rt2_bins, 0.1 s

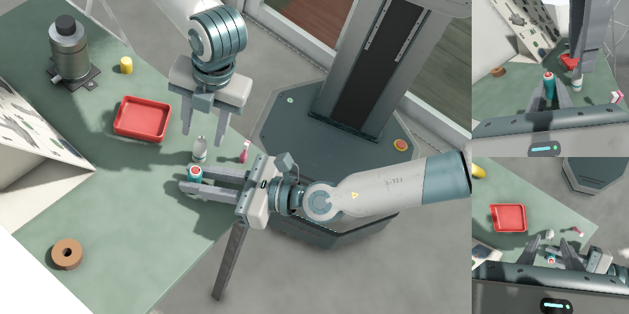R 584 -290 88, 0 0 -100, -6 100 0, 52. L 653 -281 30, 4 -93 -36, -100 -5 0, 26. Camera 1134 -122 933, -53 -9 -84, -37 92 13

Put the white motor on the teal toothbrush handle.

0 128 128 118 128 128 128 152 128 128 128 128 128 128 255
